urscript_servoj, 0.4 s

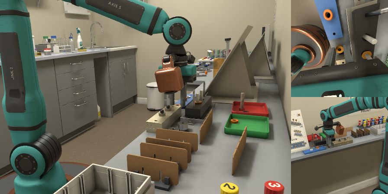R joints -42 -6 120 0 66 109, 440 339 29, 0 0 -100, 92 38 0, 25. Camera 952 -253 244, -73 65 -24, 67 74 -4
servoj([-0.7294, -0.0961, 2.0873, 0.0006, 1.1511, 1.9051])
rq_move(197)

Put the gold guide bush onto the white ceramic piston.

servoj([-0.7293, -0.1102, 2.0528, 0.0018, 1.1971, 1.9047])
rq_move(210)
